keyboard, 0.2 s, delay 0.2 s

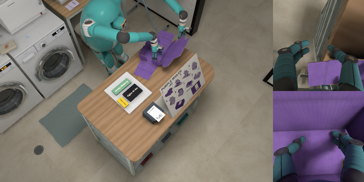R 132 1674 1261, 26 95 -18, -46 -5 -89, 73, tips 0 -45 144, 12 44 147, -12 47 146. L 345 1661 1463, 4 99 -16, -47 -13 -87, 50, tips 0 34 146, 12 -32 146, -12 -33 146. Base. Camera 2575, -3 87 48, 100 4 0

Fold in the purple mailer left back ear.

L> a26 r2 w8 k2 l3
